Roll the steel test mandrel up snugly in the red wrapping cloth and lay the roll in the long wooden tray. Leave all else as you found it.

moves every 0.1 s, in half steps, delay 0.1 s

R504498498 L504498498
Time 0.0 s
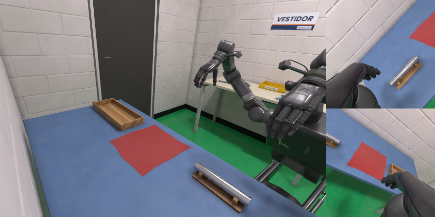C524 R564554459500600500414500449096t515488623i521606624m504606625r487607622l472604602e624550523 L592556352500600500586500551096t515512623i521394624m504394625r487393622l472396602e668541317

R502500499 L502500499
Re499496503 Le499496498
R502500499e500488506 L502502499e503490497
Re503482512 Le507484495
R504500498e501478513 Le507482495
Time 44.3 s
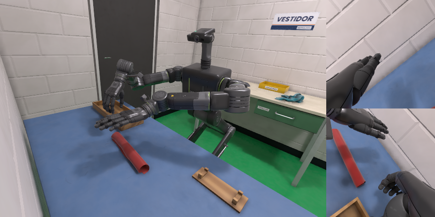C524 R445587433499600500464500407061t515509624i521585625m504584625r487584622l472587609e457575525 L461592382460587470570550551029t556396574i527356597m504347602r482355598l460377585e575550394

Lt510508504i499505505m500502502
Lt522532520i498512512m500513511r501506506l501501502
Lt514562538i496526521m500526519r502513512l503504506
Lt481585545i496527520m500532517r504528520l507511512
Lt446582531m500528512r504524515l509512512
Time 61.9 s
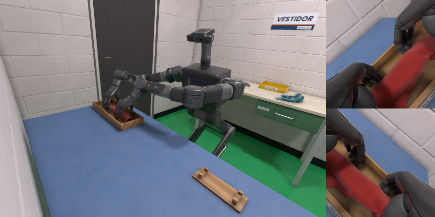C524 R425609485506599490448495414063t515508624i521586625m504586625r488586622l472588609e461586580 L447611461491599507589505546063t514493624i521414626m504414625r487414622l473415610e540560423

R502498499 L500498496l500500499
L501496497l499495498
R502498499 L504492498
R502494499 L505486502
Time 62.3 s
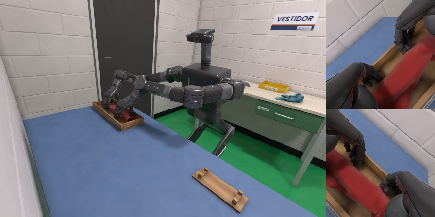C524 R425609484506599490448495414063t515508624i521586625m504586625r488586621l472588609e461586579 L447611460491599507589505546063t515492624i521415626m504414625r487414622l474417611e539560423

R502488499 L506474504
R502478499 L505458502
R501458497 L503434501l500500499
R501436497 L506414500e502452504
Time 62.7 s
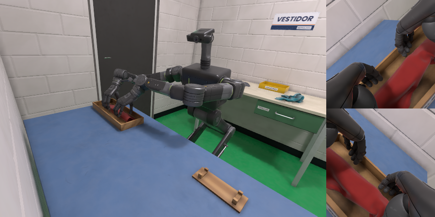C524 R425606484506599490448495414063t515508624i521586625m504586625r488586621l472588609e461585579 L447605461491599507589505546063t515492624i521415626m504414625r487414622l474416611e540558423

R505412502 L522402502l500500499e509442496
R513400510 L543400500l498493498
R529402527 L569414500l498493498
R542412543 L587428501
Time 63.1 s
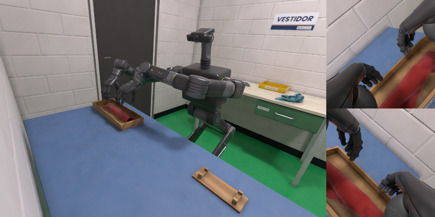C524 R426589485506599490448495415063t515508624i521586625m504586625r488586621l472588609e458580576 L452586461491599507589505546063t515492624i521415626m504414625r487414622l474417611e542548421

R551418557 L598436501
R551428555 L591444501500500500500
R533456534 L558464500e527476480
R513484512 Le509484496
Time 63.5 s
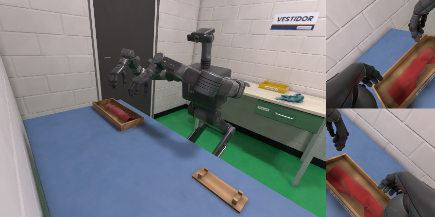C524 R435574496506599490448494415063t515508624i521586625m504586625r488586621l472588609e459573582 L470574461490599507589506546063t515492624i521415626m504414625r487414622l473416611e551541413

L502500499
hold
hold
hold
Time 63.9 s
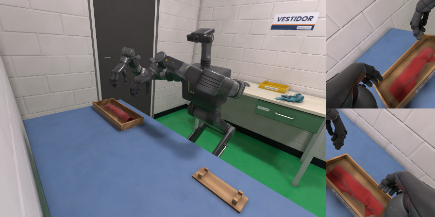C524 R435574496507599490448495414063t515508624i521586625m504586625r488586621l472588609e459573583 L471574461491599507589505546063t515492624i521415626m504414625r487414622l473416611e552539412

R504496500
R504494498 L506498498
L506498498
R504496498
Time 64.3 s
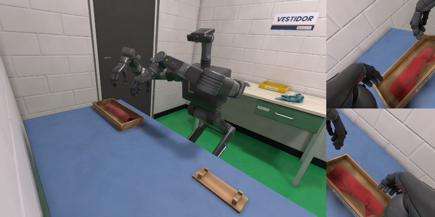C524 R436573496506599490448495414063t515508624i521586625m504586625r488586621l472588609e459573583 L471574461491599507589505546063t515492624i521415626m504414625r487414622l473416611e553539412

hold
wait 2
R500510494t500506500i500495500m500495500r500495500l500495500 L493508503t500494500i500505500m500505500r500505500l499498499
R495522489502498499500 L480520504l499498499
R492532486i500495500m500495500r500495500l500495500 L473528507501500497500t500494500m500505500r500505500l499498499
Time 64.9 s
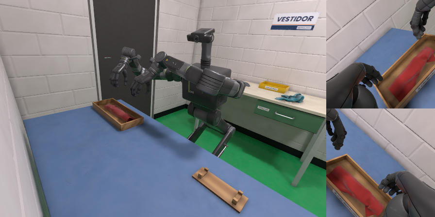C524 R436574496506599490448495415061t515509624i521585625m504585625r488585621l472587609e459573583 L471574461491599507589505546061t515491624i521416626m504415625r487415622l473416611e552539412

R491530484t500504500i500495500m500495500r500495500l500495500 L473526507t500495500i500505500m500505500r500505500l499497498
R493530483502500499500t500504500i500495500m500495500r500495500l500495500 L474526506t500496500i500505500m500505500r500505500l499496498
R494528485t500504500i500495500m500495500r500495500l500495500 L476526505502500499500t500496500i500505500m500505500r500505500l499495498
R494530485502498499500t500504500i500495500m500495500r500495500l500495500 L476526505t500496500i500505500m500505500r500505500l499492498
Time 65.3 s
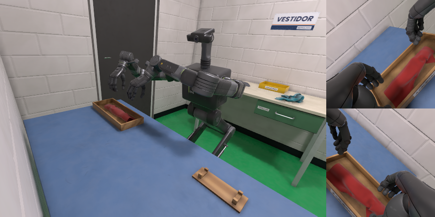C524 R433580493507599491449496414047t515515624i521578625m504578625r488578622l472579609e459575581 L465580462492599507589504546047t515484624i521423626m504422625r487422622l473418611e548542415

R492530486t500504500i500495500m500495500r500495500l500495500 L474526506502502499500i500506500m500505500r500505500
R492530486502498499500t500504500i500495500m500495500r500495500l500495500 L473526507t500496500i500506500m500505500r500506500
R492528486t500504500i500495500m500495500r500495500l500495500 L474524504i500506500m500505500r500506500
R494526485t500504500i500495500m500495500r500495500l500495500 L474526506502500499500t500496500i500506500m500505500r500506500
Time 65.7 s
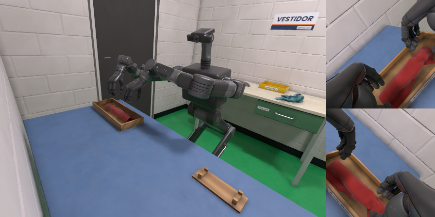C524 R431587490508599493450498413037t515520624i521572625m504572625r488572622l472573609e459578579 L459586464494599508589502545036t515480624i521429626m504429625r487429622l472410609e545546418

R495526487503500501500t500504500i500495500m500495500r500495500l501495500 L476526505t500497500i500506500m500505500r500506500
R496526491t500505500i500495500m500495500r500495500l501495500 L476524505t500497500i500506500m500505500r500506500
R497524493502498499500t500505500i500495500m500495500r500495500l500495500 L480524504500500500500t500497500i500506500m500505500r500506500
R498524494t500505500i500494500m500495500r500495500l500495500e502504504 L484524504t500496500i500506500m500505500r500506500
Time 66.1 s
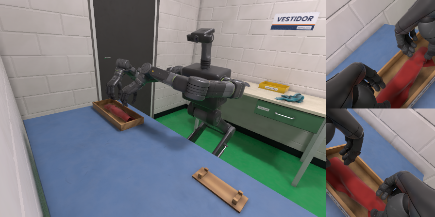C524 R430593487508599494450499413026t515525624i521565626m504565625r488566622l473567609e459580577 L454591465494599509589501545025t515476624i521437626m504435625r487436622l472410609e541550422

R498522496t499505500i500494500m500495500r500495500l500495500 L488524503500500500500t500496500i500506500m500505500r500506500
R501518497t499505500i500494500m500495500r500495500l500495500 L494522502t500496500i500506500m500505500r500506500e493508509
R502516499t500505500i500494500m500494500r500495500l500495500 L498522501t500496500i500506500m500506500r500506500
R504516498t500505500i500494500m500494500r500495500l500495500 L502520499500500500500t500496500i500506499m500506499r500506500
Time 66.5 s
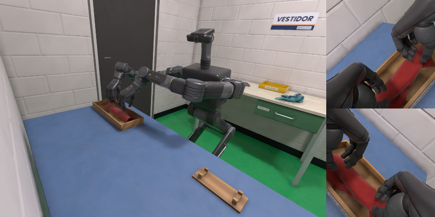C524 R429598487509599495451500413013t515531625i521558626m504559626r488559622l472560609e459581578 L451597465495599509589500545014t515472624i521444626m504441626r488443622l472410609e539552424

R503518501t500505500i500494500m500494500r500495500l500495500 L504522498t500496500m500506499
R502516499t500505500m500495500r500495500l500496500 L502518499t500496500m500505500
R503514501t500505500r500496500 L503516501t500496500
R504512498t500505500 L503514501t500496500
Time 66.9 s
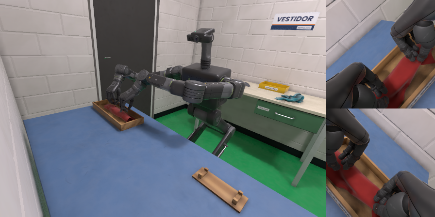C524 R429602487509599495451500413000t515537625i521552626m504552626r488553622l472554609e460582579 L450601465495599509589500545003t515467624i521450625m504448625r488449622l472410609e539555424

R504510500t500502499i500498499m500499499 L504512500t500496500
R502506499t501508497i499495498m500498499 L504508498t500496500
Rt502519492i499486494m500493497r500496500l500496500 Lt500496500
Rt504529487i498481492m501491496 Lt500496500
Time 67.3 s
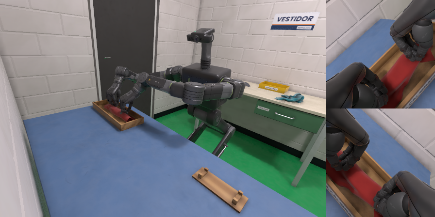C524 R429604487509599495451500413000t515540624i521550625m504550625r488551622l472553609e460583580 L451604466495599509589500545000t515463624i521450625m504450625r488449622l472410609e539556424

Rt504528486i497481491 Lt500495500
Rm501493496 Lt500496498i500502499m500501499
Lt501486495i499508497m500503498
Rt505525487 Lt500494498i500505499m500501499
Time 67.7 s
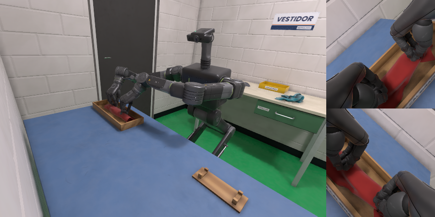C524 R429604486509599495451500413000t514545623i521549625m504548625r488547622l472549609e460583580 L451604465495599509589500545000t515459624i521449625m504450625r488449622l472410609e539556424

R502498499 L500498500t500497499i500503499
hold
hold
Lt502486495i499508497m500505499r500504500
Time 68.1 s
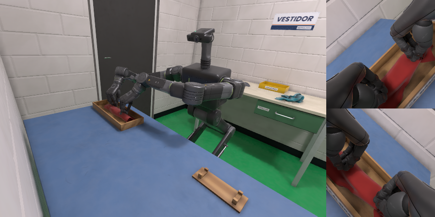C524 R429605486509599495451500413000t514545623i521549625m504548625r488547622l472549609e460583579 L450604465495599509589500545000t515459624i521449625m504451625r488449622l472410609e539556424

Lt503476489i498514494m501508497l501501500
Lt504471485i498517492m501509496
Ll500501500
Lt505474486i500518492l500502501
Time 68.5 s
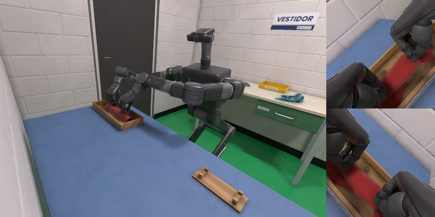C524 R429605486509599495451500413000t514545623i521549625m504548625r488547622l472549609e460583579 L450604465495599509589500545000t514456623i520449625m504452625r488453622l473411609e539556424

hold
Lt503480490i499514494m500504497r500496500l500501500
Lt502489495i499509496m500502498l500498499
Lt500498499i498504499m500499500
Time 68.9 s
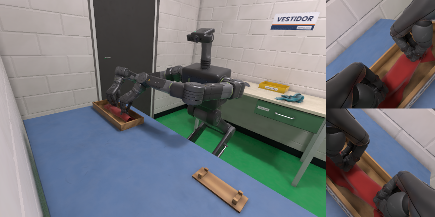C524 R429605486509599495451500413000t514545623i521549625m504548625r488547622l472549609e460583579 L450604465495599509589500545000t515453622i525451625m504452625r488452622l472414610e539556424

Lt500504500i497499500m500498500r500498500l500496499
Lt500503500l500496499
Lt500502500m500499500
Lt501495499i500503499m500503500r500504500
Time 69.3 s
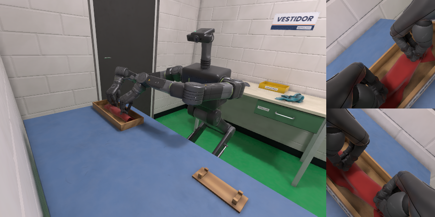C524 R429605486509599495451500413000t514545623i521549625m504548625r488547622l472549609e460583579 L450604465495599509589500545000t513458622i522451625m504450625r488449622l472411609e539556424

Lt503483493i499508496m500507498l501500500
Lt505472487i498513493m501509496l501501500
hold
Li498512494l500501500
